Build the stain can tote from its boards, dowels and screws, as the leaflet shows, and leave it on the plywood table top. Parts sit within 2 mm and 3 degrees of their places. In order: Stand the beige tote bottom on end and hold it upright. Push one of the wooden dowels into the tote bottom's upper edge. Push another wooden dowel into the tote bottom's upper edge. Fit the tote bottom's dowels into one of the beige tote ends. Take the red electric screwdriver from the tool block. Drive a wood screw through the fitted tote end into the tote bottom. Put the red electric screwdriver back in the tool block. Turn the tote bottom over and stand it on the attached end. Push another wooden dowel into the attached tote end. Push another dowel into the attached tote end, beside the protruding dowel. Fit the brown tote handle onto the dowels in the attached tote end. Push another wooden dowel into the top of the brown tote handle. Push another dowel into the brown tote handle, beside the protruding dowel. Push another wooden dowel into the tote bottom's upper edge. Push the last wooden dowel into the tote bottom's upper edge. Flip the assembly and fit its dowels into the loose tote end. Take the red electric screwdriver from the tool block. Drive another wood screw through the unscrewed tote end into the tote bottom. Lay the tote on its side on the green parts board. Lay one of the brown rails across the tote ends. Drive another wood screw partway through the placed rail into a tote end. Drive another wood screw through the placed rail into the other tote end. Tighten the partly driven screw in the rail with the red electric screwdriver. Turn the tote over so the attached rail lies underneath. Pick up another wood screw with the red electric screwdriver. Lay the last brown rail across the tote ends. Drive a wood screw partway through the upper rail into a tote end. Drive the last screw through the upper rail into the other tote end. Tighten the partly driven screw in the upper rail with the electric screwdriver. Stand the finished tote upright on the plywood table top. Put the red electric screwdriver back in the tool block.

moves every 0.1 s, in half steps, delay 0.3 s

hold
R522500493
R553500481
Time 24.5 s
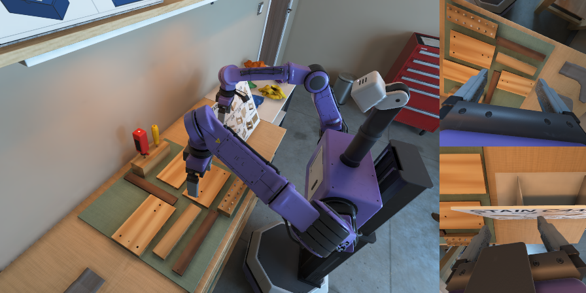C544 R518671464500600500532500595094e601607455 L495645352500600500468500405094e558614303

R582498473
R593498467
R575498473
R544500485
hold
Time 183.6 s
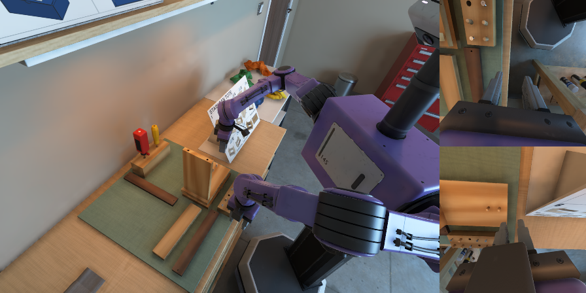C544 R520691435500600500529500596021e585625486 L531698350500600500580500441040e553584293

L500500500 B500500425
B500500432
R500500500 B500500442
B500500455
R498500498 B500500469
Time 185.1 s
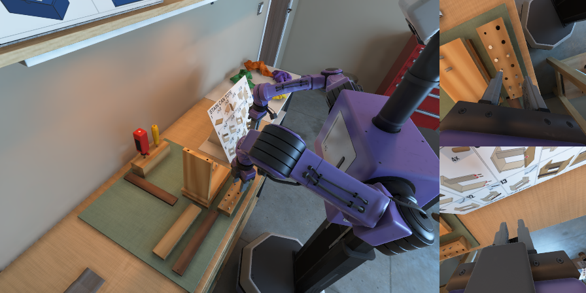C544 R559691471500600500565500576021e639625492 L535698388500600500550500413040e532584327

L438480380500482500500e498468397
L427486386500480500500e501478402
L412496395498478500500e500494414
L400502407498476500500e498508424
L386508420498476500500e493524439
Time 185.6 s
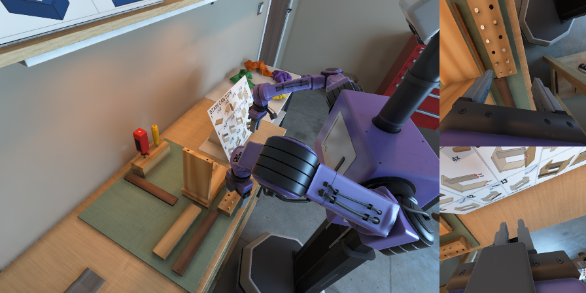C544 R559691471500600500565500576021e639625492 L527693368500600501559501419077e531577310

L379512437498474500500e489534459
L372518458498474500500e483546486
L369524480500474500500e477556509
L370536505500474502500
L383552522500474502500
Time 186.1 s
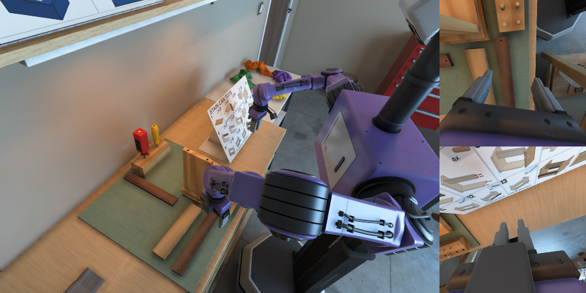C544 R559691471500600500565500576021e639625492 L505693349500600500572500431077e530580294

L417572523500478502500
L453582516500486502500
L484562509
L497532505502498502500
L499508504
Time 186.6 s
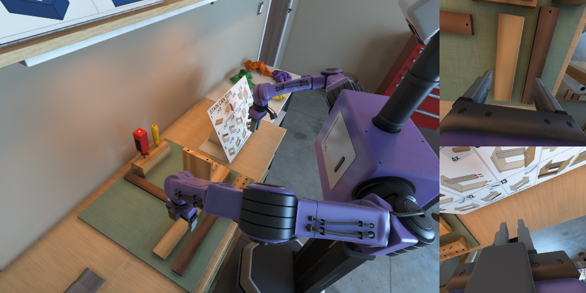C544 R559691471500600500565500576021e639625492 L479702348501600500584499446077e525596300

hold
hold
L500522502
L498542502
L500556502
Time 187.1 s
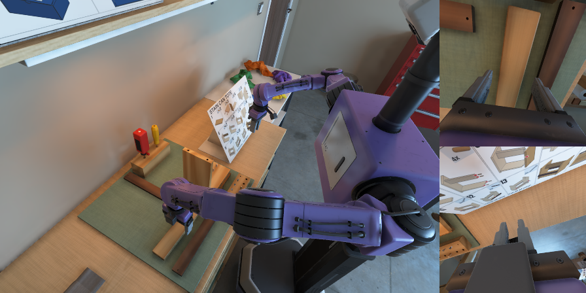C544 R559691471500600500565500576021e639625492 L477710349500600500586500448077e524603303

L500552502
L500534500
L500516500
hold
hold
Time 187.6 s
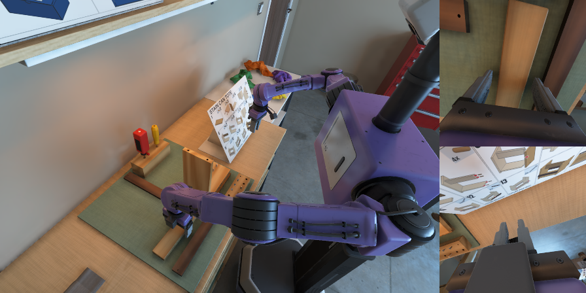C544 R559691471500600500565500576021e639625492 L477718349500600500586500448077e524609305

hold
L500500500500500500460
L500500500500500500460
L500500500500500500460
hold
L500500500500500500460
L500500498500500500490
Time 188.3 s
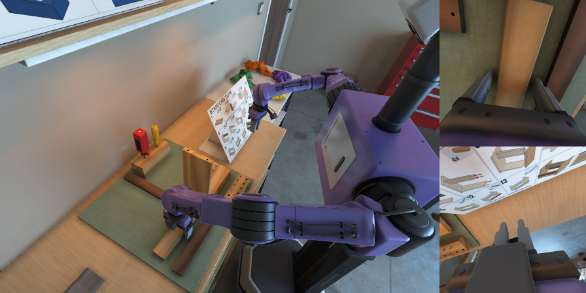C544 R559691471500600500565500576021e639625492 L477720349500600500586500448077e524611306

L500500498500500500490
L500500498500500500490
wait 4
R478482489500492500479 L500472500
R454462476500482500500 L503444497500498502500
R430438462500476500500 L521420480500496508500e505410460
R418428455500476500500 L547416461503494513500e514384446
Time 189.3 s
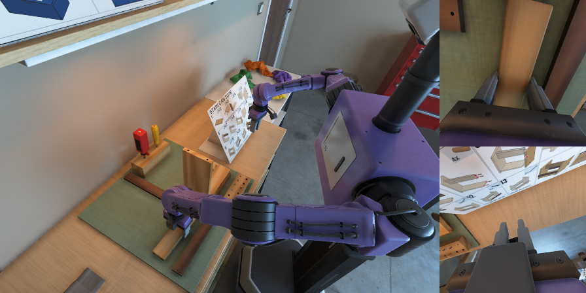C544 R559691471500600500565500576021e639625492 L477720349500600500586500448055e524611306

R412420452500476500500 L578422453506490518500
R411418450500478500500 L601428460510486521500
R409418449500478502500 L615436488516484520500
R406420451498478502500 L617438517520482519500
R406422451498476502500e410432460 L611440553527480516500
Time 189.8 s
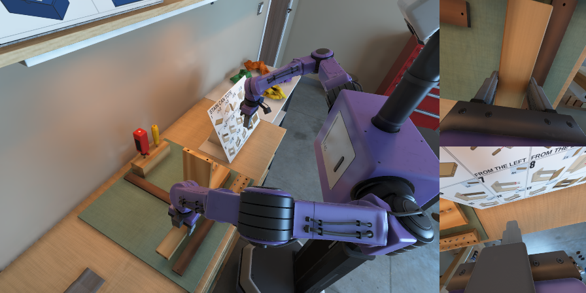C544 R545680464501600500552499585000e619603496 L483706345492600502587507451055e526592297

R406420451498476502500e416444455 L602444575531480517500e532442513
R407420449498476502500e420452452 L587446597535480516500
R409422449500476502500e423458449 L571448607538480514500
R418428454500476502500e433468451 L553446614542478513500
R433442461500478500500e446478458 L541448613542478513500
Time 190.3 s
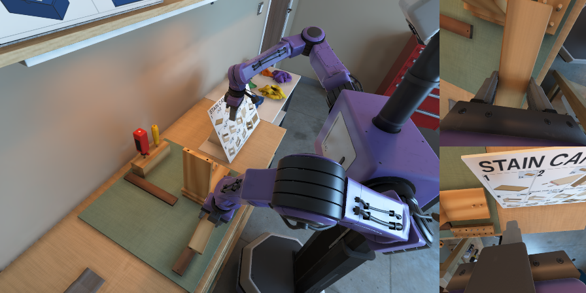C544 R525662453501600500537499593000e597583488 L506692349476596515590528466055e535570296

R458464479500484500500 L531448613545480512500
L525450612543480511500
R496496499 L517452608543480511500
L512454605543480511500
L507458598543480509500
